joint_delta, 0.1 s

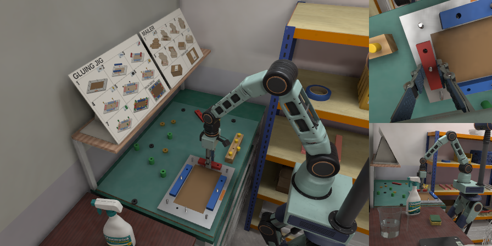R joints -7 29 -14 114 11 39 -14, 471 -39 60, 0 0 -100, 1 100 0, 30. Torso joints 367. Base. Camera 186 829 1010, 34 -71 -62, -91 -41 -3

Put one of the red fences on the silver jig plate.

R501509502503503488498470 B500500500
